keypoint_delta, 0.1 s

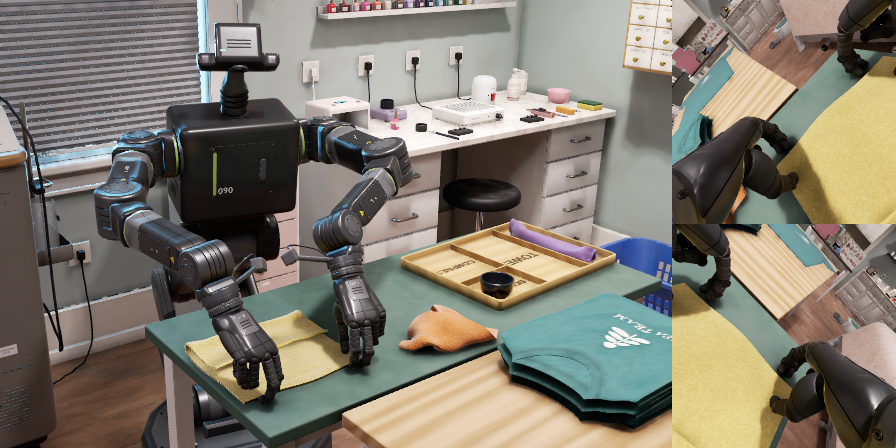R -125 723 1190, -3 100 3, 74 4 -67, 35, tips 15 22 124, 23 72 125, 6 72 125, -10 41 66, -22 39 60. L 35 723 1307, -1 100 4, -41 -4 91, 36, tips 15 -21 124, 24 -72 125, 6 -72 125, -10 -40 66, -22 -39 60. Base. Camera 738, 0 34 94, 100 -1 0

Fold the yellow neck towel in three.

R500504499496500504502501498t500499500i500500500m500501500r500500500l500500500 L500504500501501496498501504t500500500i500500500m500500500r500500500l501500499 B500500500
